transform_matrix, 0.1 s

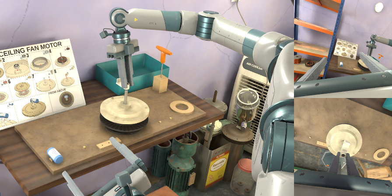R 629 -402 207, -24 10 -96, -40 -92 0, 23. L 503 202 307, 77 -63 -8, -55 -72 43, 128. Base. Camera 190 914 920, 23 -85 -48, -95 -31 10
right matrix: 0.884 -0.398 -0.245 0.629 -0.385 -0.917 0.104 -0.402 -0.266 0.003 -0.964 0.207; gripper: 0.023
left matrix: 0.327 -0.545 0.772 0.503 0.288 -0.720 -0.631 0.202 0.900 0.429 -0.079 0.307; gripper: 0.128
base: 0.000 0.000 0.000

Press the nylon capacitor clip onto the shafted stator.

right matrix: 0.884 -0.398 -0.243 0.629 -0.385 -0.917 0.103 -0.402 -0.264 0.002 -0.965 0.206; gripper: 0.011
left matrix: 0.326 -0.546 0.772 0.502 0.289 -0.720 -0.631 0.202 0.900 0.428 -0.077 0.307
